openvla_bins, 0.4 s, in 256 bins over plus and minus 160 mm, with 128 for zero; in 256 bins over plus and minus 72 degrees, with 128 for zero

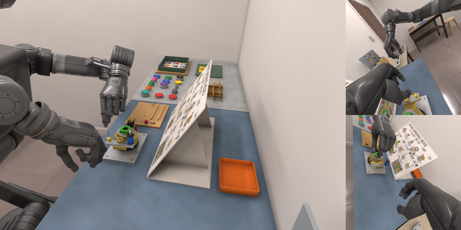R -204 109 539, -4 86 50, 82 -26 51, 22, tips 15 28 125, 24 65 125, 6 65 126, -10 40 66, -21 39 59. L -202 17 737, -11 97 21, -3 -21 98, 13, tips 18 -28 125, 15 -70 126, 6 -43 76, -10 -40 66, -22 -39 60. Base. Camera 533, 3 -87 -50

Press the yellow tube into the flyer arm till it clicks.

128 128 128 128 128 128 58 128 128 128 128 128 128 128 128 128 128 128 128 128 128 128 128 128 128 128 128 128 80 151 76 91 136 79 107 126 44 146 122 51 158 113 72 156 128 128 128
